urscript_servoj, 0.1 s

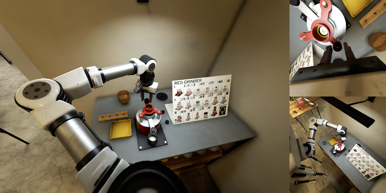R joints -62 109 86 113 71 87 -35, 681 22 200, 0 0 -100, 28 96 0, 37. Torso joints 637. Base. Head 4 44. Camera 252 5 633, 72 5 -69, 6 -100 0
servoj([-1.0791, 1.8939, 1.4969, 1.9774, 1.2415, 1.5114, -0.6140])
rq_move(168)
set_torso([0.637])
set_base([0.000, 0.000, 0.0000])
set_head([0.0648, 0.7614])

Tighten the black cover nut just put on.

servoj([-1.0803, 1.8920, 1.4938, 1.9770, 1.2414, 1.5130, -1.1020])
set_torso([0.636])
set_base([0.000, 0.000, 0.0001])
